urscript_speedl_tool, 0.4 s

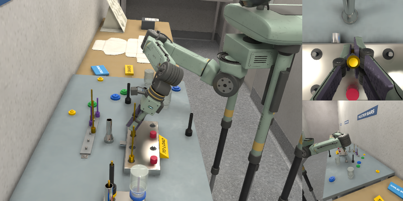R -19 645 996, -47 88 0, -1 0 100, 4. Base. Camera 715, 3 47 88, 100 -7 0

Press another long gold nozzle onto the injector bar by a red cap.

speedl(in_tool([0.000, 0.001, 0.003, 0.00, 0.00, 0.00]), a=5)
rq_move(208)
set_base([0.000, 0.000, 0.000])
